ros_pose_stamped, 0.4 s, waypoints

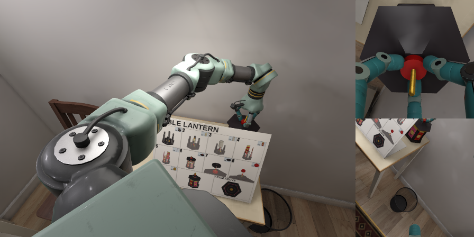R 378 -263 418, 34 78 -52, 92 -39 2, 142, tips 0 -82 147, 71 41 147, -71 41 147. L 631 273 151, 1 -3 -100, -17 98 -3, 25, tips 0 19 145, 19 -12 146, -16 -10 146. Base. Head 52 47. Camera 72 61 715, 41 54 -73, 79 -61 0
right_pose: {position: {x: 0.3778, y: -0.2626, z: 0.4177}, orientation: {x: -0.725, y: -0.486, z: -0.411, w: 0.264}}
right_gripper: {position: 0.1421}
right_thumb: {thumb_x: 0.0000, thumb_y: -0.0818, thumb_z: 0.1467}
right_index: {index_x: 0.0707, index_y: 0.0408, index_z: 0.1467}
right_middle: {middle_x: -0.0707, middle_y: 0.0408, middle_z: 0.1467}
left_pose: {position: {x: 0.6313, y: 0.2729, z: 0.1508}, orientation: {x: -0.087, y: 0.996, z: -0.016, w: 0.002}}
left_gripper: {position: 0.0247}
left_thumb: {thumb_x: 0.0000, thumb_y: 0.0195, thumb_z: 0.1451}
left_index: {index_x: 0.0190, index_y: -0.0118, index_z: 0.1456}
left_middle: {middle_x: -0.0165, middle_y: -0.0100, middle_z: 0.1456}
base: {forward: 0.0000, left: 0.0000, turn_left: 0.000}
head: {pan: 0.913, tilt: 0.821}

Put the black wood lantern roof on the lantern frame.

right_pose: {position: {x: 0.3802, y: -0.2623, z: 0.4171}, orientation: {x: -0.725, y: -0.486, z: -0.411, w: 0.264}}
left_pose: {position: {x: 0.6306, y: 0.2726, z: 0.1485}, orientation: {x: -0.086, y: 0.996, z: -0.014, w: 0.000}}
left_gripper: {position: 0.0106}
left_thumb: {thumb_x: 0.0000, thumb_y: -0.0090, thumb_z: 0.1276}
left_index: {index_x: -0.0170, index_y: 0.0103, index_z: 0.1166}
left_middle: {middle_x: 0.0175, middle_y: 0.0101, middle_z: 0.1166}
base: {forward: -0.0003, left: 0.0005, turn_left: 0.000}
